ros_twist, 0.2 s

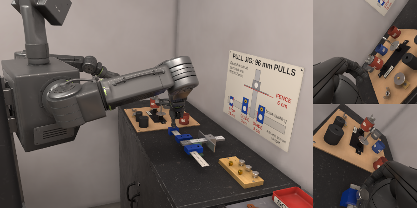R 584 -5 80, 0 0 -100, 65 76 -1, 7, tips 8 26 104, 14 53 105, 5 38 53, -8 35 47, -19 35 43. L 513 380 160, 32 12 -94, -90 36 -26, 53, tips 12 -6 105, 20 -72 105, 5 -72 106, -8 -34 56, -18 -33 50. Base. Camera -132 -866 561, 55 77 -33, 81 -58 2

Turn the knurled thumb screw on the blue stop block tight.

right_twist: {linear: {x: 0.000, y: 0.003, z: -0.005}, angular: {x: 0.00, y: 0.01, z: -0.90}}
right_gripper: {position: 0.000}
right_thumb: {thumb_x: 0.009, thumb_y: -0.002, thumb_z: -0.002}
right_index: {index_x: 0.000, index_y: 0.000, index_z: 0.000}
right_middle: {middle_x: 0.000, middle_y: 0.000, middle_z: 0.000}
right_ring: {ring_x: 0.000, ring_y: 0.000, ring_z: 0.000}
right_little: {little_x: 0.000, little_y: 0.000, little_z: 0.000}
left_twist: {linear: {x: 0.000, y: 0.000, z: 0.000}, angular: {x: 0.00, y: 0.00, z: 0.00}}
left_gripper: {position: 0.053}
left_thumb: {thumb_x: 0.000, thumb_y: 0.000, thumb_z: 0.000}
left_index: {index_x: 0.000, index_y: 0.000, index_z: 0.000}
left_middle: {middle_x: 0.000, middle_y: 0.000, middle_z: 0.000}
left_ring: {ring_x: 0.000, ring_y: 0.000, ring_z: 0.000}
left_little: {little_x: 0.000, little_y: 0.000, little_z: 0.000}
cmd_vel: {linear: {x: 0.000, y: 0.000}, angular: {z: 0.00}}
